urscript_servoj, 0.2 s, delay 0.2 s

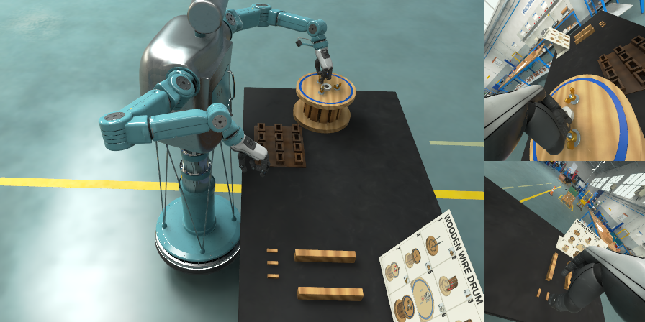R joints 61 108 -43 130 -91 62 -148, 364 -416 1163, 0 1 -100, 100 -1 0, 26, tips 15 18 124, 15 75 125, 6 43 74. L joints 47 71 -40 102 92 -62 -26, 471 349 1025, 0 0 -100, -70 72 0, 0, tips 21 -44 80, 16 -53 126, 6 -43 74. Torso joints 369. Base. Camera 582 -1382 2157, -18 70 -69, 96 28 2
servoj([1.0723, 1.8800, -0.7525, 2.2722, -1.5919, 1.0841, -2.5915]) # right
rq_move(187) # right
set_thumb([0.015, 0.018, 0.124]) # right
set_index([0.015, 0.075, 0.125]) # right
set_middle([0.006, 0.043, 0.074]) # right
servoj([0.8129, 1.2389, -0.6983, 1.7730, 1.6039, -1.0826, -0.4468]) # left
rq_move(255) # left
set_thumb([0.021, -0.044, 0.080]) # left
set_index([0.016, -0.053, 0.126]) # left
set_middle([0.006, -0.043, 0.074]) # left
set_torso([0.369])
set_base([0.000, 0.000, 0.0000])

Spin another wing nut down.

rq_move(188) # right
servoj([0.7330, 1.3498, -0.6677, 1.7863, 1.7111, -1.0294, -0.5363]) # left
set_thumb([0.022, -0.044, 0.080]) # left
set_index([0.017, -0.049, 0.125]) # left
set_base([0.000, 0.000, 0.0003])
